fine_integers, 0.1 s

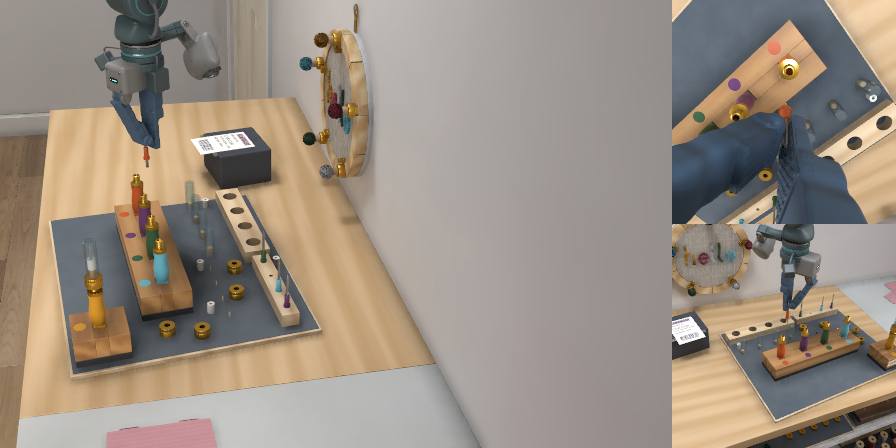R 468 332 206, 1 0 -100, 68 73 1, 2. Base. Camera 625 -999 822, 11 86 -51, 99 -10 4
46787,33207,20566,11486,29150,78,231,0,0,0

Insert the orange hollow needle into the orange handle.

45135,34469,20529,11516,29207,94,0,-1,16,1
